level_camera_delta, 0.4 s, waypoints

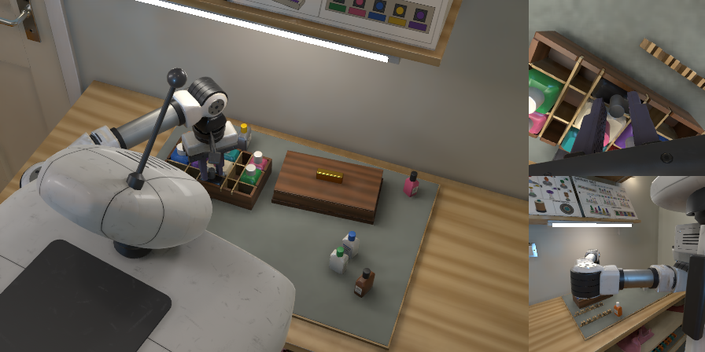R -104 1224 1099, 0 100 0, -92 0 -40, 25. Base. Camera 1303, 1 75 66, 100 -1 0

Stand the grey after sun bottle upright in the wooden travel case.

R500475505500501500500 B499500500
